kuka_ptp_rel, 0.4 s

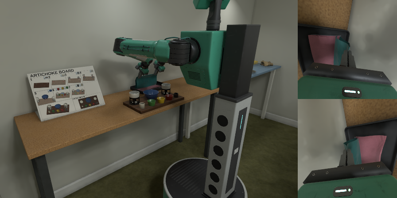R joints 77 36 -88 94 47 -69 -23, 730 -172 122, 57 -1 -82, -82 1 -57, 2. L joints 92 15 -110 85 56 -62 -6, 730 15 123, 57 -1 -82, 82 0 57, 2. Torso joints 643. Base. Camera -588 986 523, 72 -59 -35, -64 -77 -1

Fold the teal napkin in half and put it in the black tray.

R: PTP_REL {A1 -1.61, A2 1.04, A3 -0.60, A4 2.87, A5 -2.31, A6 -0.25, A7 2.46}
R: GRIP(0.0)
L: PTP_REL {A1 -0.74, A2 0.34, A3 -1.33, A4 2.75, A5 -2.32, A6 -0.25, A7 3.49}
L: GRIP(0.0)
